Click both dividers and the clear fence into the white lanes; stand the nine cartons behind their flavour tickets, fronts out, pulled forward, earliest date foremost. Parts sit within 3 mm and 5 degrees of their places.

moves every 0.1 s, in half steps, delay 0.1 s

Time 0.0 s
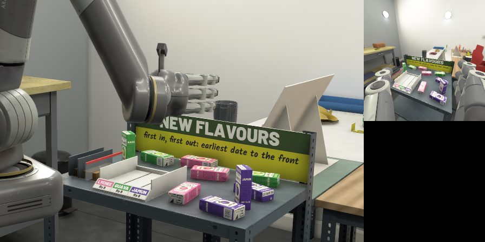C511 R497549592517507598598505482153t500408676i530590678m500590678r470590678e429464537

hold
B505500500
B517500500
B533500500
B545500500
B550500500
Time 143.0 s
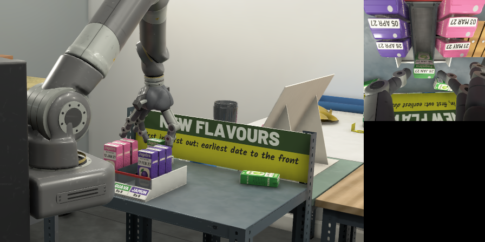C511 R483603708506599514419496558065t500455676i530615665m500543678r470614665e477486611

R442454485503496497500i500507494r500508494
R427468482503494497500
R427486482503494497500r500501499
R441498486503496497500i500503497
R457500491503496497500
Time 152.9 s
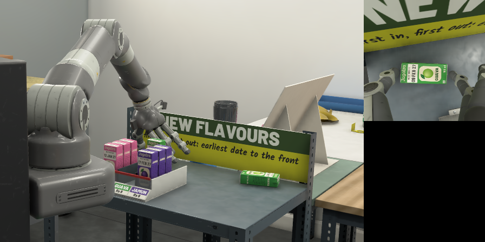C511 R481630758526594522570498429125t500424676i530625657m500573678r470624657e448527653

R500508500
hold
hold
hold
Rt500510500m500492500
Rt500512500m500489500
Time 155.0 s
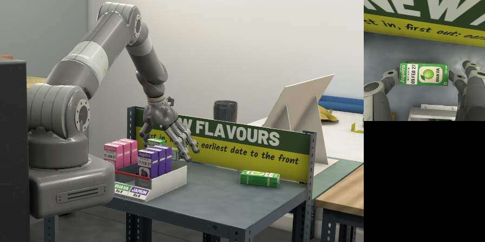C511 R495622743512596524595496470110t500433676i530597675m500566678r470600674e466512642

R569478427496434506500i500497501r500498501
R569478429498434507500
R572478430500434506500
R571478428502436506500
R569480429504436505500
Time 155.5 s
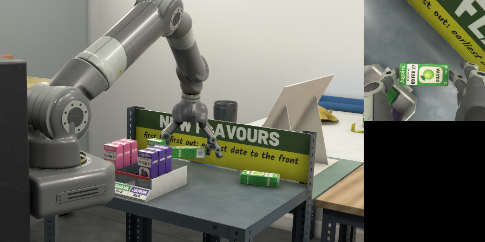C511 R511617725494597525596499527110t500432676i530594676m500565678r470598675e490506623

R567482429508436506500
R564500433510440505500
R560522438510446505500
R538544462506464504500e552548472
R515558487e530544496
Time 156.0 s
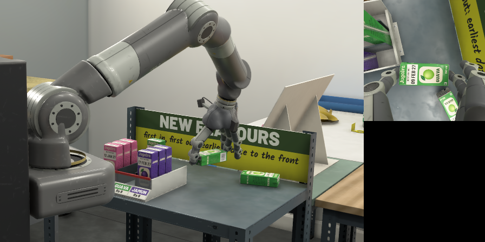C511 R527620709477594526571498571110t500432676i530594676m500565678r470598675e509514608

R500554500500498500500
R496540501
R499524498
R499518498
R500510500
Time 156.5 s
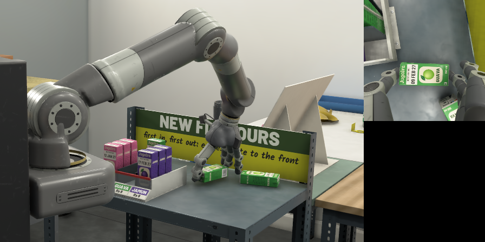C511 R527631709477594526570498571110t500432676i530594676m500565678r470598675e511520609

R500504500
hold
hold
R500500500
hold
Rt500510501m500485501r500499500
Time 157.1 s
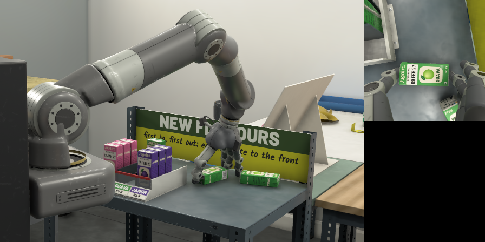C511 R527632709477594526570498571110t500432676i530594676m500565678r470598675e511520610

R499500498t500504501m500494501
Rt500499500m500501500r500501500
R500500500t500498500m500502500r500501500
Rt500497500m500503500
Rm500502500
R500498500
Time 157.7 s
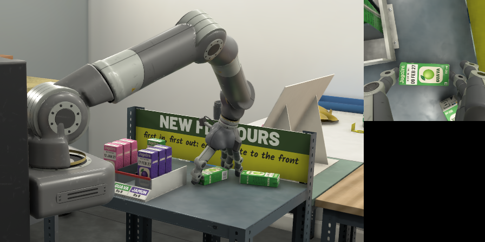C511 R527632709477594526570498571117t500429676i530594676m500569678r470599675e511520610

R499494498t500499500i500502499m500502500r500501499
R499490498t500497500i500515492m500505500r500513492
R500478500i500517491m500505500r500515491
R500464500t500497500i500517490r500516490
R500444500t500497500i500515489r500514490
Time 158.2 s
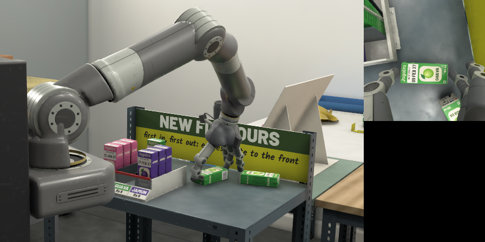C511 R527627709477594526570498571125t500426676i530610668m500574679r470612667e510517609

R500426500i500513490r500511491
R500442500t500498500i500510492r500508493
Rr500504496
R500500500i500503498r500505496
hold
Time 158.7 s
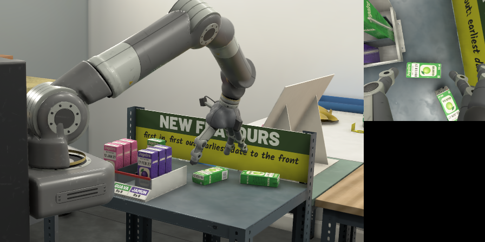C511 R527616709477594526570498571128t500423676i530624657m500574679r470622660e508512607

R497498499498502501500t500503500i500501499m500499500r500504496
R494482496494522500500t500511500m500490500
R492464494487546500500t500512500m500489500
R487470492485560499500m500489500
R485494488484566497500t500506500m500489500e454458513
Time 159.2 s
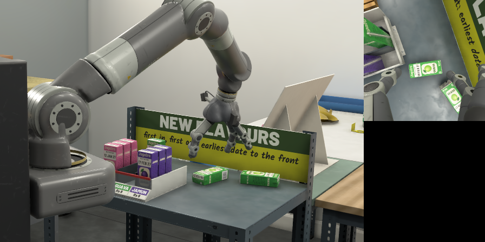C511 R525611707485596524588502547108t500433676i530624657m500564678r470624657e501503608

R486514490485570499500t500504500m500489500
R488522489489570497500t500505500m500491500
R486522490491570497500t500507500m500496500
R485522488492570496500t500509500m500497500
R485524488496570493500t500499500i500500501m500496500
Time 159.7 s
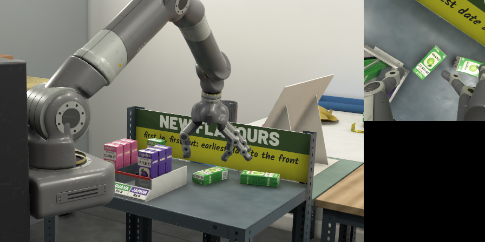C511 R522616704501598518598503481090t500440676i530624657m500554678r470624657e487496615

R486524490497568492500t500498500m500499500
R489518491500560494500t500502500
R491516492500550494500t500505500
R494512494501536496500
R495508497501524497500t500501500m500497500
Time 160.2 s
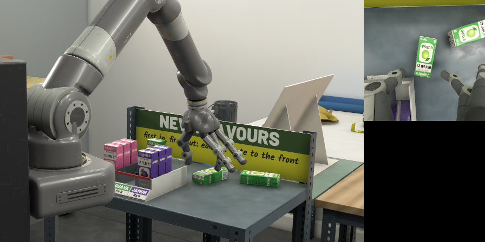C511 R519622702514598514575498434086t500443676i530624657m500552678r470624657e474493622

R497504499501512497500t500505500i500497502m500491499r500496503
R499502498499504498500t500500499i500500499m500499500r500501500
Rt500502500i500501499m500503500
R500500500500500500500
Rt500502500m500497500
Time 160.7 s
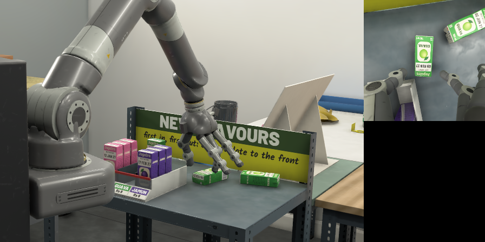C511 R519622702516598513571497430083t500445676i530625657m500551678r470625656e473493623

R500508500t500511500m500488500
R500518500t500512500
R500528500500498500500t500512500m500488500
R500536500t500512500m500488500e514518510
R500532500t500512500m500488500
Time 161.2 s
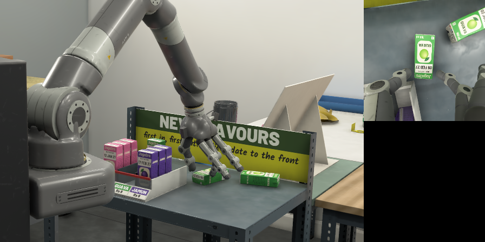C511 R519628702516598513572497431056t500458676i530625657m500537678r470625656e474496625

R501524502t500512500m500494500
R500516500t500501499m500498499
R499510498t500502499i500498502m500493498r500497503
R501506497t500503498i500493506m500489497r500493506
Rm500491498r500493506
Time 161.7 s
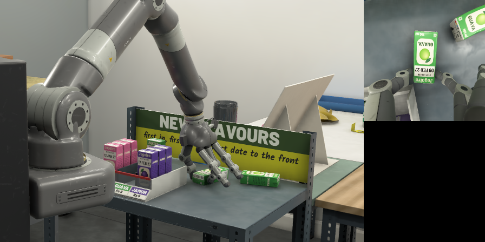C511 R519632702516598513572498431047t500462676i530623659m500532678r470623659e475498627

Rt500505499i500492506r500493506
Ri500492506r500492506
Ri500492506r500492506
Ri500492505
Ri500492505r500494504
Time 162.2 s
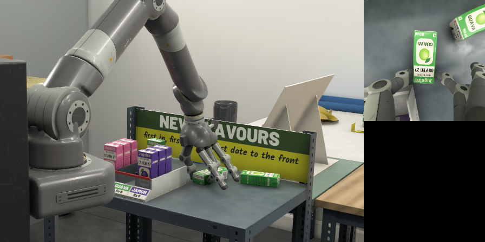C511 R519632702516598513572498431047t500462676i530611668m500532678r470612667e475498627

Ri500493504r500495503
Ri500492504r500495503
Ri500493504r500496502
Rr500496502
Rr500496502
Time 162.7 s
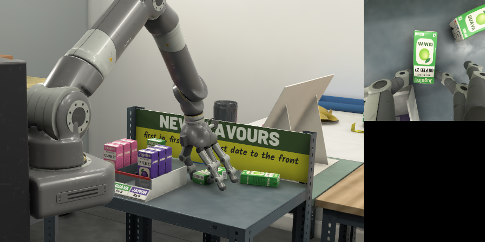C511 R519632702516598513572497431047t500462676i530600674m500532678r470605671e475498627

R500496500r500496502
R501488502r500496502
R504472507502500499500
R509454510
R515440514503500497500
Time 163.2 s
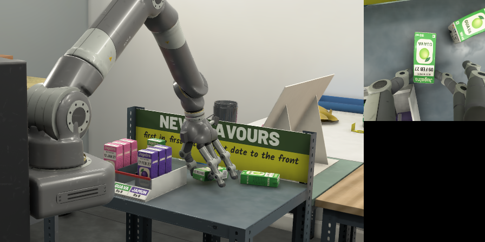C511 R520626703516598514572498431047t500462676i530599674m500532678r470600674e475496625

R519434519503500497500
R526436527503500497500
R531446530
R528462527501500497500
R520476521
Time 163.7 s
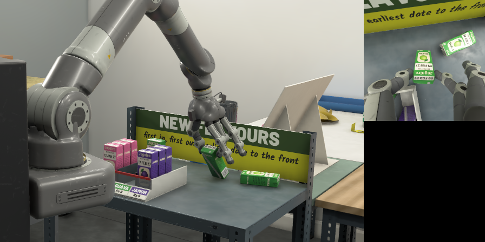C511 R527611710519597516572497430047t500462676i530599674m500532678r470600674e474494623

R508486512502500499500
R503494503502500499500
hold
hold
R498494501
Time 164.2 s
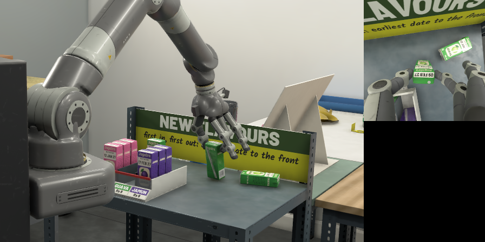C511 R528610711519597517572498430047t500462676i530599674m500532678r470600674e474495623

R498486501500498500500t500509498i500501499m500487497r500501500
R494474500497484497500t500513497m500480494r500499500
R487466500494468496500t500514497i500498501m500480494r500497501
R477466501490450495500i500497502m500480494
R473472502487438492500t500514497i500496502r500497502
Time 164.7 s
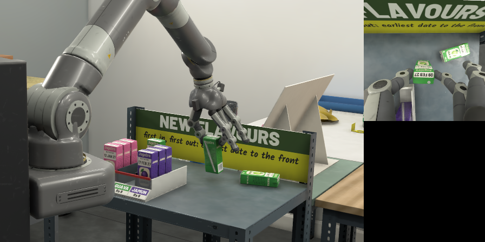C511 R524602712518597517589491455045t500463676i530598675m500531678r470598675e474492621

R472480503486432490500i500496502r500497501e510492486
R470484504487430492500
R472484503487430492500
R472484503487430492500
R470486504487432494500
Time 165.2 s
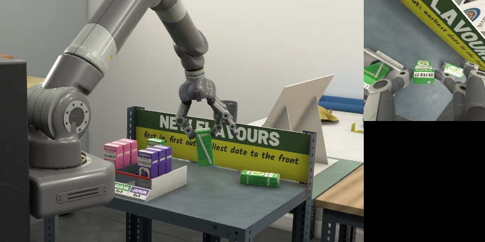C511 R516598713516597516596481522045t500463676i530595676m500531678r470595676e476490617

R469488502487430494500
R471486501489430493500
R472486503489430493500
R470486504489430493500
R472486503491430490500
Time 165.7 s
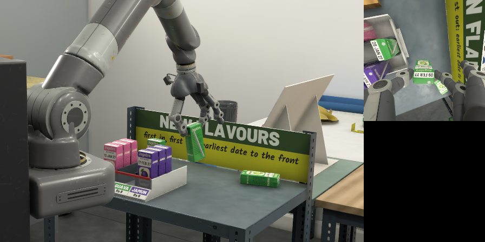C511 R508595714512598515558481579045t500463676i530595676m500531678r470595676e477489615

R472486503491430492500
R470486504489430493500
R472486503491430492500
R472486503491430492500e512502492
R472484503492430494500
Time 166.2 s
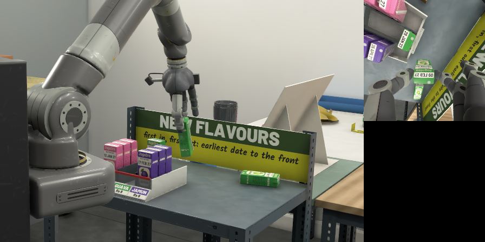C511 R500592715510598514501486599045t500463676i530595676m500531678r470595676e479489613

R472486503494430494500
R470488504494428494500
R468486504494428494500
R472488503494430494500
R475492502494432494500
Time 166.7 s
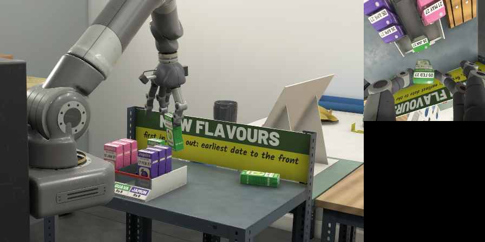C511 R492588716506599513432494573045t500463676i530595676m500531678r470595676e481490613

R477502501496444495500
R482514502499460496500
R492518501499480498500
R498514501
R500510500500500500500
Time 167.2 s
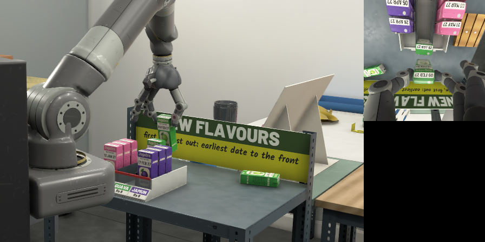C511 R489592717505599513416497553044t500463676i530595676m500531678r470595676e482491614

hold
R499500498
R499500498
hold
R500498500
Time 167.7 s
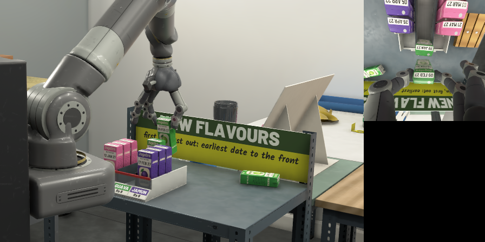C511 R489592716505599513416497553044t500463676i530595676m500531678r470595676e482491614

Rt500516496m500476492
R499500498496500501500t500519495m500471490
R499504498489502506500t500520494m500470489
R499508498483506512500t500521494r500500501
R499514496480508515500
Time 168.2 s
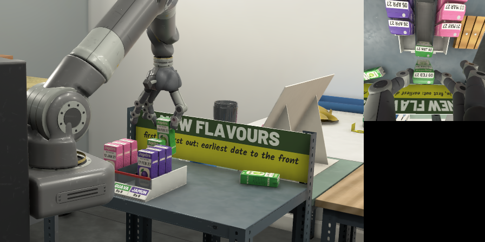C511 R488593716500600506417497555043t500464675i530595676m500530678r470595676e483495618

R496520495482506514500
R496524495485504511500
R499528496491504505500
R499530496496502501500
R492526490493500504500
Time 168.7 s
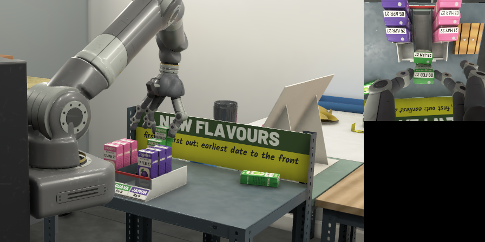C511 R487601715492600494419497559043t500464675i530595676m500530678r470595677e485503624

R491518484488500508500
R487510479488500508500
R483504474489500506500
R482500470493500504500
R484502471e510490484
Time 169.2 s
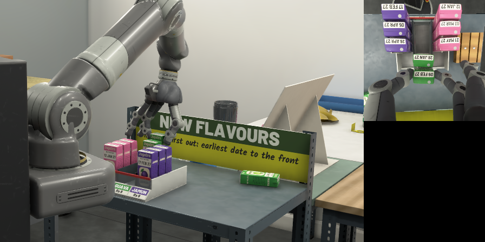C511 R483604709486598485419498559043t500464675i530595676m500530678r470595677e486505625

R492512484500500500500
R499518496503500497500
R501516502
R501510502504500499500
hold
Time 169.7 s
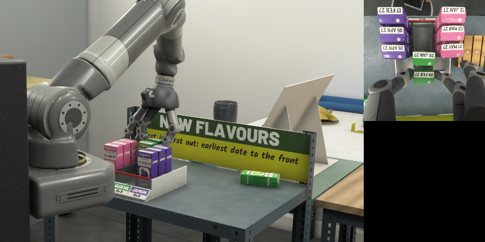C511 R482607707488598487419497559043t500464675i530595676m500530678r470595677e487504623

R502506499502500499500
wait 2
R500508500t500515496m500477493
Rt500505499m500492498
Rt500499500m500501500
Rt500498500m500502500
